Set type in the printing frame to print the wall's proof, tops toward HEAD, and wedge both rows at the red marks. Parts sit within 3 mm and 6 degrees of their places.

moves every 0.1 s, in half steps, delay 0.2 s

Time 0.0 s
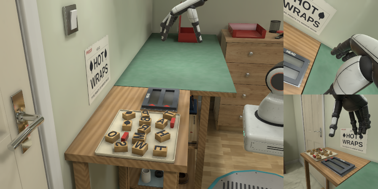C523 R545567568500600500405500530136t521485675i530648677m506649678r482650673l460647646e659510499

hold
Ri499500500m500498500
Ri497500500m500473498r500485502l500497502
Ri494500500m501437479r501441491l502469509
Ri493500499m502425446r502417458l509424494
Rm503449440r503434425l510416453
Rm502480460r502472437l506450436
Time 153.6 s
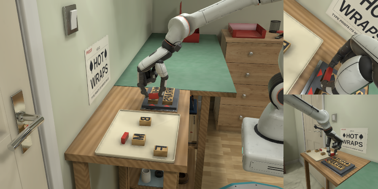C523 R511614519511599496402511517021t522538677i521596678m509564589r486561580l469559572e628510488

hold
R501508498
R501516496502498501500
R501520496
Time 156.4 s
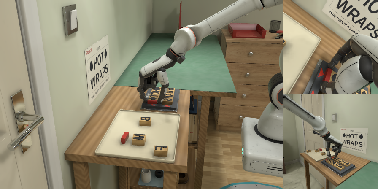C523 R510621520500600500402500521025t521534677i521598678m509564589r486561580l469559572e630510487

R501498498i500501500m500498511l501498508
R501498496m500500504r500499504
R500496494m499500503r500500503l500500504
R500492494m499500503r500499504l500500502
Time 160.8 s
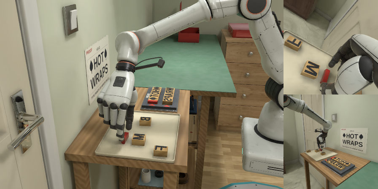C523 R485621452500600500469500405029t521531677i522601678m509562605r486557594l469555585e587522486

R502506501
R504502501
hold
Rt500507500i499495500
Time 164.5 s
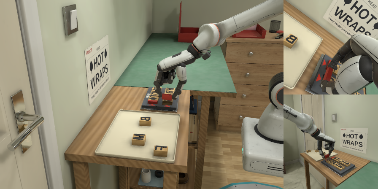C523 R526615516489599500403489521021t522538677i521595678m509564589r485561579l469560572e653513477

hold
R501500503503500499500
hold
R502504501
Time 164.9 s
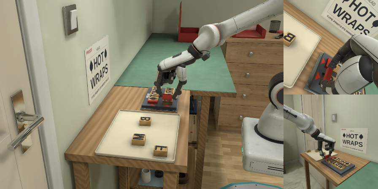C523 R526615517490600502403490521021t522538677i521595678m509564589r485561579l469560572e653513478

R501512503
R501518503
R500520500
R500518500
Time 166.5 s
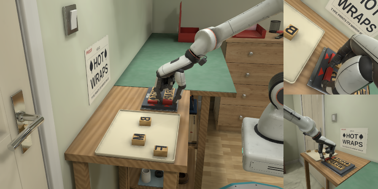C523 R527621517496600501402496521020t521539676i521596678m509564589r485561579l469560572e648512480

hold
Rt501505499i501493499
Rt500502500i500498500
Rt500499500i500501500
Rt500498500i500501500
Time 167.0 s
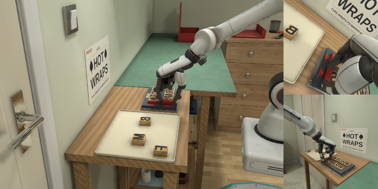C523 R527621517496600501402496521021t521538677i521597679m509564589r485561579l469560572e648512480

Rt500498500i500501500
Rt500497500i500502500
hold
Rt500498500m500499502r500499501l500499501
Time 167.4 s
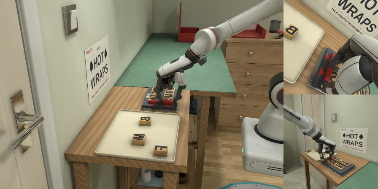C523 R527621517496600501402496521024t521536677i521599679m509564589r485561579l469560572e648512480

Rm500498507r501497504l501498505
Ri500499500m500499508r501496505l500498504
R499498502m500500509r501498508l501498507
R500498504m500500503r500499505
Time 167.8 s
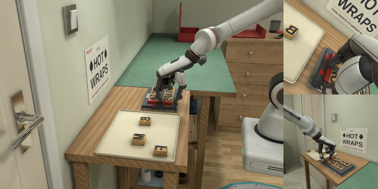C523 R527621517496600501402496521026t521534677i521600679m509562594r486559582l469558575e648512480

R503496508t501499500m500500503r499500504l500500504
R504496512m500500503r499500503l500500502
R503492514r500500503l501500502
R503490514m499500503r500500503l501500502
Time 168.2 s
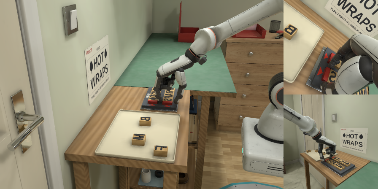C523 R527620519496600501402496521026t521533677i521600679m509562601r486557590l469556581e648512480

R502484511m499500503r500500503l501500502
R502480505l500499502
R501480503m500500502
R502486501
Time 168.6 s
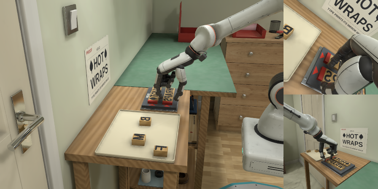C523 R527618521496600501402496521026t521533677i521600679m509562604r486557593l470556584e648512479

hold
R500500500l501500500
hold
hold
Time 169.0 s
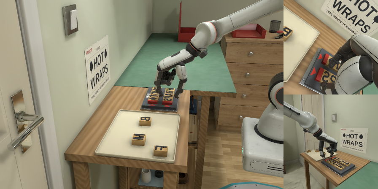C523 R527615521496600501402496521026t521533677i521600679m509561605r486557594l470555585e650512478

hold
R500500500
R498502499
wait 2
R502498501
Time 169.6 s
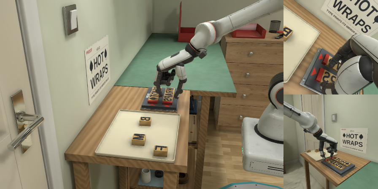C523 R527616521496600501402496521026t521533677i521600679m509561605r486557594l470555585e649512479

hold
R492500499499500497500t500501500i500498499
R474500496
R459500495500498496500i500499500
R456500496500498496500t500501500
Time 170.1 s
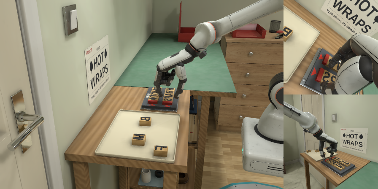C523 R526616520497600501402497521025t521534677i522599678m509561605r486557594l470555585e646512480

R467504496499498497500
R485510499
R498512499
R500510500
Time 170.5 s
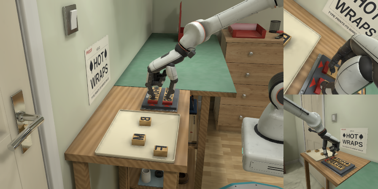C523 R518617519501600500402501519024t522535677i522599678m509561605r486557594l470555585e639510484

R502508501
R502506501
R503508499
hold
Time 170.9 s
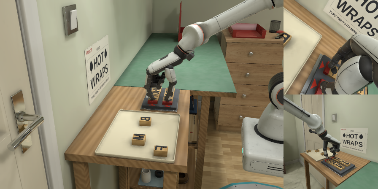C523 R518618520500600500402499519024t522535677i522598678m509561605r486557594l470555585e638510484

Ri499500500
hold
hold
R504496501
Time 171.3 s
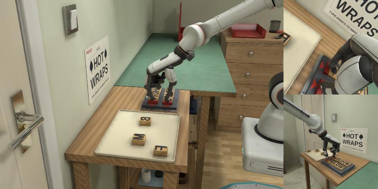C523 R518618519499600500402499519024t522535677i521598678m509561605r486557594l470555585e638510484

R504474501t500497500i500503500
R508412512t500491500i500508500
R515362527t500487500i500513500
R531382553t500487500i500513500
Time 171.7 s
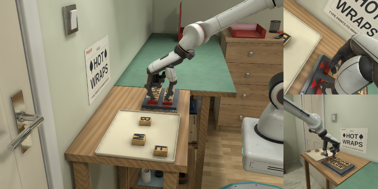C523 R518614520500600500402500519027t521533677i521600678m509562606r486557594l470555585e642511482

R547440574
R554484587
R558498595
R557506592
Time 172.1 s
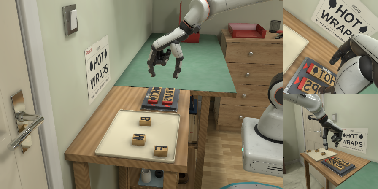C523 R525595532499600500402499519048t522519677i521614678m509562606r486557594l470555585e646512477

R551510584
R538502562501498496500
R524492539
R511490517501500498500
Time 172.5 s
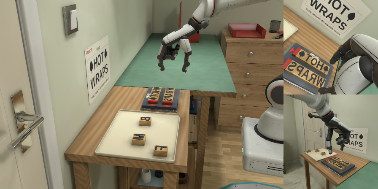C523 R536596550499600500402499519049t522518677i521615678m509562606r486557594l470555585e641511477

hold
hold
hold
hold
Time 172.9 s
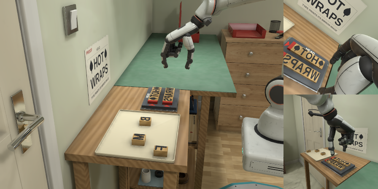C523 R539594554500600500402500518049t522518677i521615678m509562606r486557594l470555585e640511477

hold
hold
hold
hold
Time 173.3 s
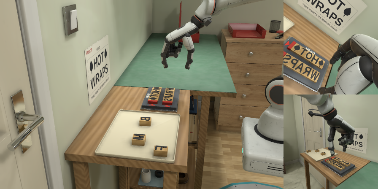C523 R539594554500600500402500518049t522518677i521615678m509562606r486557594l470555585e640511477

hold
hold
hold
hold
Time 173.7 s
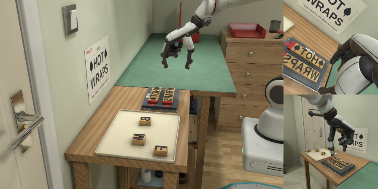C523 R539594554500600500402500518049t522518677i521615678m509562606r486557594l470555585e640511477

done
